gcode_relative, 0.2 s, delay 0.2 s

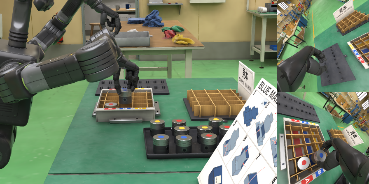R 446 -41 99, 2 2 -100, 81 58 3, 41, tips 15 19 125, 24 74 125, 6 74 125, -11 43 56, -22 42 51. L 441 335 257, 0 0 -100, -100 1 0, 13, tips 15 -32 124, 23 -61 125, 6 -61 125, -10 -40 65, -21 -39 60. Base. Camera 233 -1532 486, 17 95 -26, 98 -18 -2

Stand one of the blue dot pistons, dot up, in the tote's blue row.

T1 G91 G1 X-0.6 Y0.5 Z-9.8 A0.0 B0.0 C0.0 S25.5
